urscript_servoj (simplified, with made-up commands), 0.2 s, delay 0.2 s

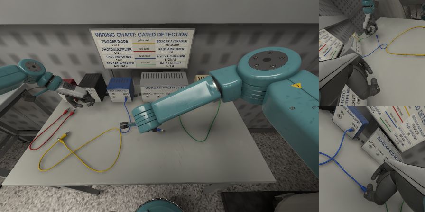R joints 102 1 -114 103 54 -87 118, 464 11 49, -2 -10 -100, 98 -18 0, 7, tips 18 32 107, 18 63 108, 6 44 74. L joints 94 57 -99 68 130 -66 -82, 546 349 75, 0 0 -100, -17 99 0, 7, tips 18 -31 107, 18 -63 108, 7 -43 74. Torso joints 244. Base. Head 0 49. Camera 172 0 514, 65 0 -76, 0 -100 0
right: servoj([1.7835, 0.0190, -1.9930, 1.7952, 0.9498, -1.5266, 2.0662])
right: rq_move(237)
right: set_thumb([0.018, 0.032, 0.107])
right: set_index([0.018, 0.063, 0.108])
right: set_middle([0.006, 0.044, 0.074])
left: servoj([1.6465, 0.9941, -1.7244, 1.1876, 2.2701, -1.1537, -1.4290])
left: rq_move(236)
left: set_thumb([0.018, -0.031, 0.107])
left: set_index([0.018, -0.063, 0.108])
left: set_middle([0.007, -0.043, 0.074])
set_torso([0.244])
set_base([0.000, 0.000, 0.0000])
set_head([-0.0002, 0.8600])

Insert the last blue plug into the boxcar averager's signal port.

right: servoj([1.7022, 0.0019, -2.0448, 1.7360, 0.8749, -1.4907, 2.0829])
right: set_index([0.017, 0.063, 0.108])
right: set_middle([0.006, 0.044, 0.075])
left: servoj([1.6472, 0.9944, -1.7251, 1.1885, 2.2693, -1.1528, -1.4273])
left: rq_move(235)
